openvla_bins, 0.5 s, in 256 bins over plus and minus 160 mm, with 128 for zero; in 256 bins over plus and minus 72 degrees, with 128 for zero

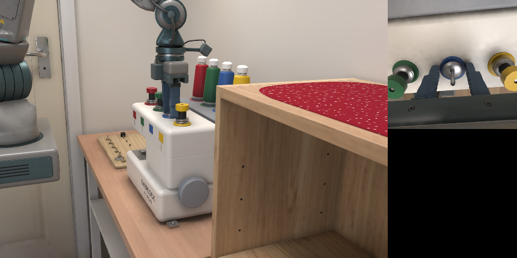R -56 -46 961, -1 96 27, 40 25 -88, 41. Camera 1160, 2 -96 -27

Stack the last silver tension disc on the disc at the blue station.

126 81 132 128 123 127 86
